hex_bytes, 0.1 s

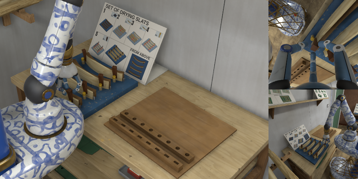R -272 1115 1470, 0 100 3, 58 -3 82, 34, tips 0 -25 146, 22 12 146, -22 12 146. Base. Camera 1240, 1 60 80, 100 -2 0

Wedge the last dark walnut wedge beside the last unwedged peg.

7E17EF7C67F67F4801C33800800800800800800800800800800800800
